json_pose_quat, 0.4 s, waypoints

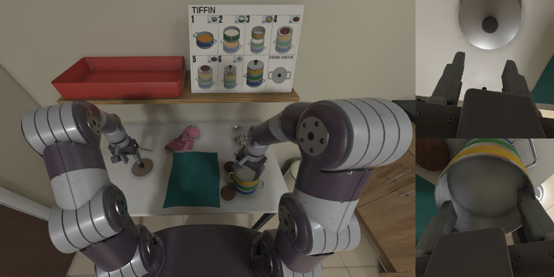R 347 -160 136, 1 1 -100, -63 -78 -1, 80. L 419 344 115, -1 -1 -100, 0 -100 1, 50. Base. Head 0 48. Camera 20 1 708, 67 0 -74, 0 -100 0
{"right": {"position": [0.347, -0.160, 0.136], "rotation": [0.006, -0.943, 0.333, -0.002], "gripper": 0.080}, "left": {"position": [0.419, 0.344, 0.115], "rotation": [0.003, 1.000, 0.000, -0.005], "gripper": 0.050}, "base": [0.000, 0.000, 0.000], "head": [-0.001, 0.838]}

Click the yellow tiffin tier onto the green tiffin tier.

{"right": {"position": [0.348, -0.166, 0.133], "rotation": [-0.002, -0.943, 0.332, -0.002], "gripper": 0.086}}
